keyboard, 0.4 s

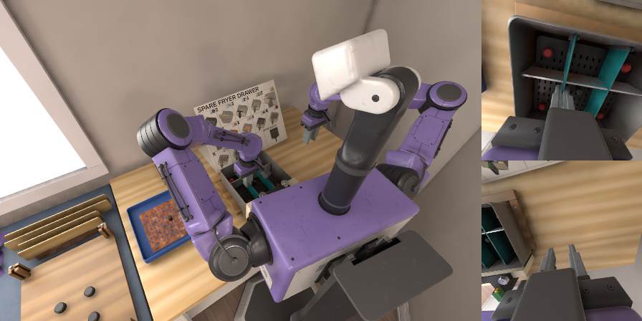R 277 624 720, 0 100 0, 84 0 54, 28. L 23 734 579, 0 100 0, 84 0 54, 2. Base. Camera 796, 0 72 69, 100 1 0

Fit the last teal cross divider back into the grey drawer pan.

L> a1 z26
